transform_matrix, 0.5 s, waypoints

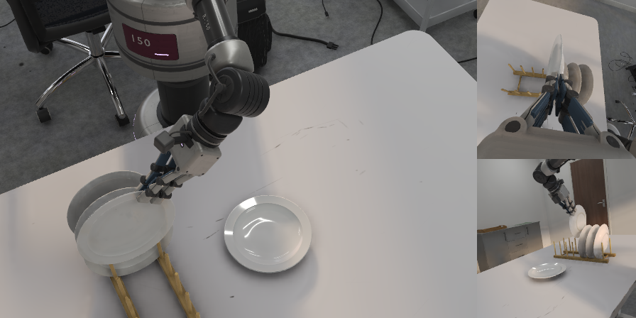R 677 244 283, 41 -52 -75, -76 -65 3, 4. Camera 1203 591 1227, -55 -19 -81, -31 95 -2
matrix: 0.502 -0.763 0.407 0.677 -0.561 -0.645 -0.518 0.244 0.658 0.032 -0.752 0.283; gripper: 0.004

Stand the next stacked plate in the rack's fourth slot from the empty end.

matrix: 0.497 -0.769 0.402 0.681 -0.557 -0.638 -0.532 0.248 0.666 0.041 -0.745 0.223; gripper: 0.000
